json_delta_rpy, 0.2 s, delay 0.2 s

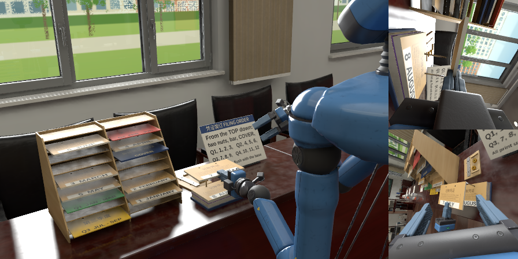R 589 -87 1031, 49 70 -51, 25 -68 -69, 94. L 589 114 902, 100 -7 0, 0 -1 100, 5. Base. Camera -483 953 1509, 79 -53 -30, -57 -82 -3

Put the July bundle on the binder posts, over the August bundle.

{"left": {"position": {"x": 1.9, "y": -7.0, "z": -10.3}, "rotation": {"roll": 0.1, "pitch": 0.2, "yaw": 0.4}, "grip": 0.00}}
